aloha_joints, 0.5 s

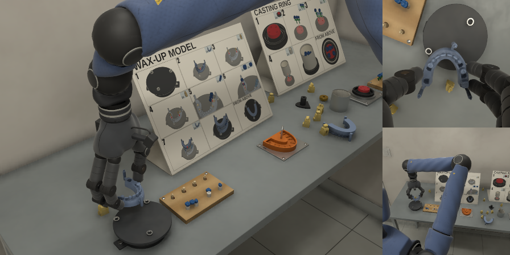R joints 127 4 -105 104 -68 32 69, 615 182 91, 1 0 -100, -54 84 0, 67, tips 0 -47 176, 15 40 178, -15 46 178. Torso joints 461. Base. Camera -38 364 658, 75 -39 -54, -47 -88 -1
[2.218, 0.072, -1.834, 1.822, -1.194, 0.562, 1.204, 0.44, 0.000, -0.047, 0.176, 0.015, 0.040, 0.178, -0.015, 0.046, 0.178, 0.461, 0.000, 0.000, 0.000]

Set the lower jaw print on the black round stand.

[2.174, 0.105, -1.770, 1.925, -1.222, 0.521, 1.640, 0.34, 0.000, -0.038, 0.175, 0.015, 0.034, 0.177, -0.015, 0.039, 0.177, 0.462, 0.000, 0.000, 0.000]
